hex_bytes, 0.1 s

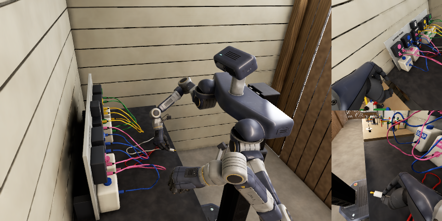R 36 954 1147, 55 83 -4, -34 18 -92, 0, tips 16 36 125, 17 54 126, 6 45 63, -10 42 56, -22 42 51. L 58 628 553, -17 96 22, 95 22 -20, 12, tips 15 -28 124, 16 -66 125, 6 -44 75, -10 -40 66, -21 -39 59. Base. Camera 1014, 1 51 86, 100 -2 0

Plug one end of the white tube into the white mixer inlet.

7E380B7EF7CA81E8DAFF7800800800800800800800800800800800800800800800800800800800800800DF1800800800800800800800800800800800800800800800800800800
